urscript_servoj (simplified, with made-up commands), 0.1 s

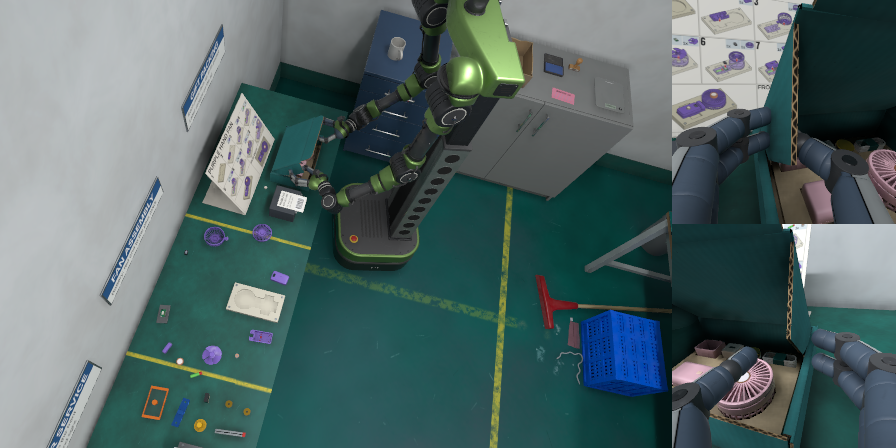R joints -14 -23 76 130 -40 -48, 433 -106 912, 99 5 -14, 6 -100 4, 47, tips 0 -32 146, 12 32 147, -12 32 147. L joints 12 0 56 90 -80 -29, 530 111 915, 86 -49 -12, -50 -87 0, 0, tips 0 -2 142, 12 -17 146, -12 -18 145. Torso joints 798. Base. Camera 633 1208 2666, -14 -43 -89, -99 3 14
right: servoj([-0.2372, -0.4018, 1.3323, 2.2633, -0.6961, -0.8353])
right: rq_move(160)
right: set_thumb([0.000, -0.032, 0.146])
right: set_index([0.012, 0.032, 0.147])
right: set_middle([-0.012, 0.032, 0.147])
left: servoj([0.2080, -0.0044, 0.9800, 1.5714, -1.4018, -0.5133])
left: rq_move(255)
left: set_thumb([0.000, -0.002, 0.142])
left: set_index([0.012, -0.017, 0.146])
left: set_middle([-0.012, -0.018, 0.145])
set_torso([0.798])
set_base([0.000, 0.000, 0.0000])

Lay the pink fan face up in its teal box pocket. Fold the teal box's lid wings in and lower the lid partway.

right: servoj([-0.2037, -0.5265, 1.5259, 1.8678, -0.6937, -0.5696])
left: servoj([0.2087, 0.0022, 0.9699, 1.5652, -1.4046, -0.5105])
left: set_thumb([0.000, -0.018, 0.131])
left: set_index([0.012, 0.000, 0.140])
left: set_middle([-0.012, -0.008, 0.141])
